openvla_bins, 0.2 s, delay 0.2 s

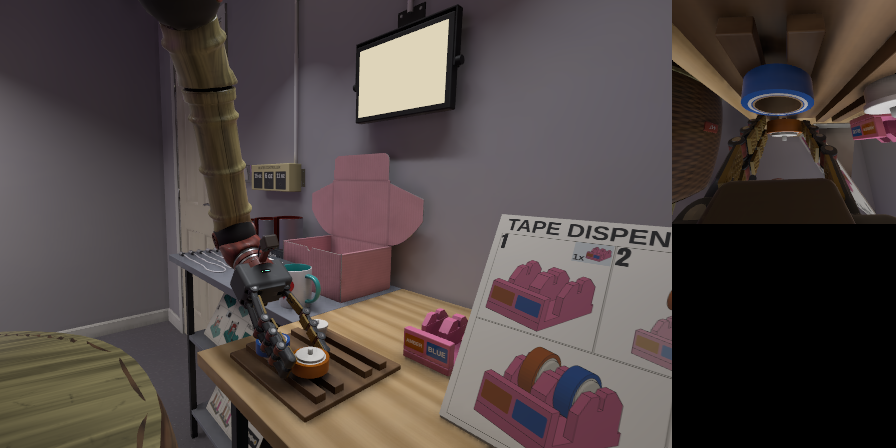R -52 197 530, 54 63 -56, 75 -5 66, 56. Base. Camera 308, 2 -99 -12

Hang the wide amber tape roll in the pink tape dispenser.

146 116 145 142 133 153 91 128 128 128
